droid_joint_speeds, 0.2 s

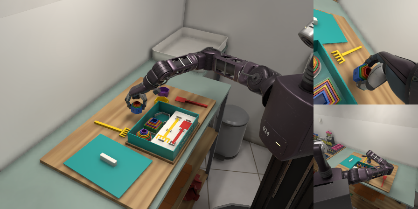R joints 27 79 -27 111 -128 71 -127, 468 -406 97, -1 0 -100, 91 -41 -1, 42, tips 13 12 104, 20 66 105, 5 66 105, -8 34 51, -17 33 46. Torso joints 604. Base. Camera 675 499 773, -25 -77 -58, -96 28 5

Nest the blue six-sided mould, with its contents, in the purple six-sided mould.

[-0.55, 0.79, -0.03, 0.21, -0.01, -0.18, 1.30, 0.67, 0.000, 0.000, 0.000, 0.000, 0.000, 0.000, 0.000, 0.000, 0.000, 0.000, 0.000, -0.005, -0.001, 0.003, -0.005, 0.000, 0.000, 0.000, 0.00]
